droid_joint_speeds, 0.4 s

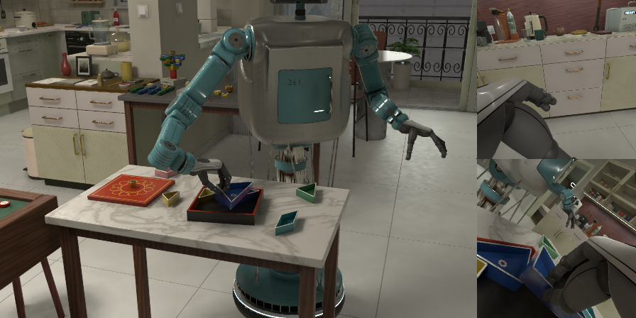R joints 35 43 -14 52 99 -107 -110, 408 -368 80, -6 38 -92, -14 91 39, 0, tips 15 40 123, 23 53 125, 6 54 125. L joints -30 29 -3 138 -30 -69 113, 350 358 107, 61 -10 -78, -31 -94 -13, 96, tips 15 12 123, 21 -106 124, 4 -106 125. Torso joints 325. Base. Camera 1835 -655 668, -92 22 -32, 24 97 -1

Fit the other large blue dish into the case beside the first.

[0.36, -0.23, -0.35, -0.31, -0.17, -0.16, -0.25, 1.00, 0.000, 0.000, 0.000, 0.000, 0.000, 0.000, 0.000, 0.000, 0.000, 0.00, 0.00, 0.00, 0.01, 0.00, -0.01, -0.01, 0.00, 0.000, 0.000, 0.000, 0.000, 0.000, 0.000, 0.000, 0.000, 0.000, -0.003, 0.000, 0.000, 0.000]
